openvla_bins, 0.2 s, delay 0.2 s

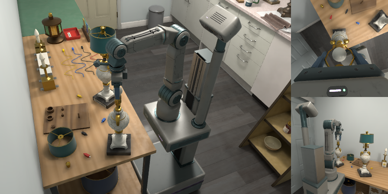R -130 -32 1187, -5 74 67, -5 -67 74, 84. Base. Camera 1204, 5 -74 -67

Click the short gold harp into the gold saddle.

128 128 128 128 128 128 224 128 128 128
